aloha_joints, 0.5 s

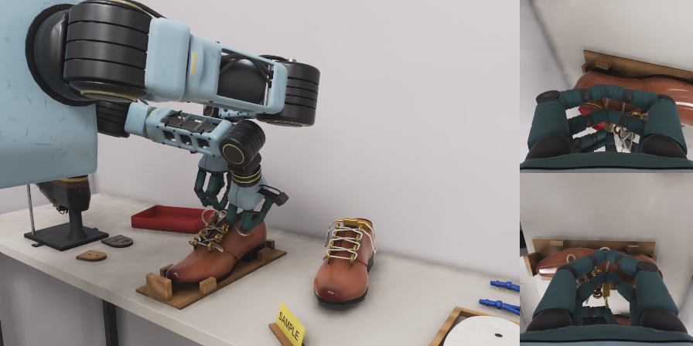R joints 79 17 -89 84 -96 77 -116, 482 13 143, -1 17 -98, 100 4 -1, 0, tips 19 -6 130, 19 7 131, -19 6 130, -19 -7 130. L joints 71 -15 -96 63 44 -95 84, 492 -91 114, 46 29 -84, -88 3 -47, 0, tips 19 5 108, 19 -4 109, -19 -5 109, -19 5 109. Torso joints 772. Base. Camera -231 -683 396, 77 61 -18, 62 -79 -2
[1.240, -0.265, -1.671, 1.105, 0.763, -1.649, 1.469, 0.00, 0.019, 0.005, 0.108, 0.019, -0.004, 0.109, -0.019, -0.005, 0.109, -0.019, 0.005, 0.109, 1.375, 0.304, -1.560, 1.461, -1.673, 1.347, -2.028, 0.00, 0.019, -0.006, 0.130, 0.019, 0.007, 0.131, -0.019, 0.006, 0.130, -0.019, -0.007, 0.130, 0.772, 0.000, 0.000, 0.000]

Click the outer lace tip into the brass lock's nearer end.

[1.238, -0.263, -1.672, 1.107, 0.756, -1.653, 1.484, 0.00, 0.019, -0.007, 0.097, 0.019, 0.014, 0.090, -0.019, 0.014, 0.090, -0.019, -0.013, 0.090, 1.374, 0.305, -1.561, 1.460, -1.672, 1.347, -2.038, 0.00, 0.019, -0.004, 0.130, 0.019, 0.004, 0.129, -0.019, 0.003, 0.129, -0.019, -0.004, 0.129, 0.772, 0.000, 0.000, 0.000]
